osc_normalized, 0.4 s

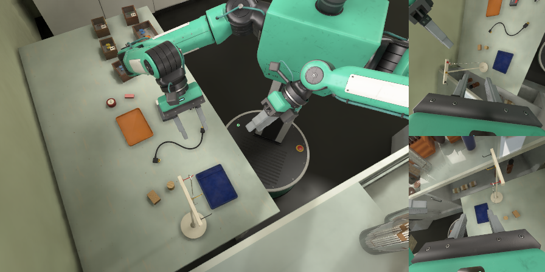R 522 -220 434, 28 50 -82, 71 -68 -17, 50. L 442 -69 434, 47 -46 -76, -61 45 -65, 40. Camera 853 -46 1104, -43 -19 -88, -41 91 1

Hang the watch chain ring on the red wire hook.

done
